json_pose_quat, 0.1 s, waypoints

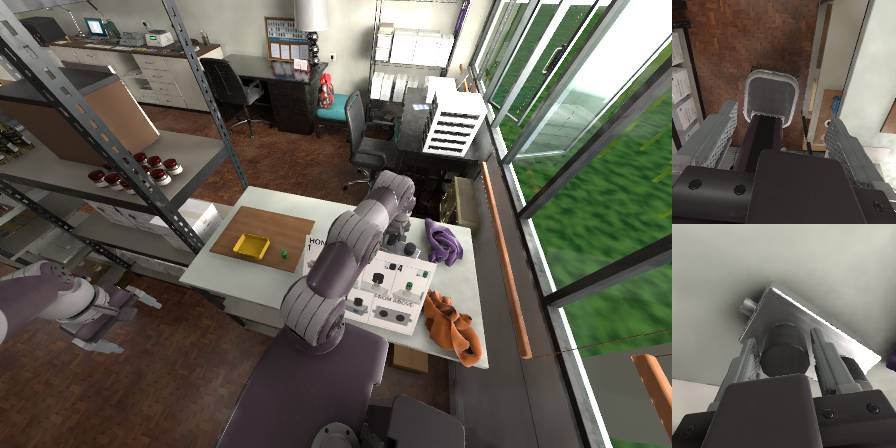R -59 -670 75, 0 0 -100, -86 -52 0, 55. L 459 -35 313, 0 0 -100, 0 -100 0, 94. Base. Head -69 52. Camera -32 -74 874, 22 -58 -79, -93 -36 0
{"right": {"position": [-0.059, -0.670, 0.075], "rotation": [0.002, -0.871, 0.491, 0.001], "gripper": 0.055}, "left": {"position": [0.459, -0.035, 0.313], "rotation": [0.001, -1.000, 0.000, 0.001], "gripper": 0.094}, "base": [0.000, 0.000, 0.000], "head": [-1.202, 0.901]}

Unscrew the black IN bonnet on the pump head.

{"right": {"rotation": [0.003, -0.798, 0.603, 0.001]}, "left": {"position": [0.459, -0.034, 0.313], "rotation": [0.000, -1.000, 0.000, 0.000]}, "base": [0.000, 0.000, 0.001], "head": [-1.199, 0.900]}
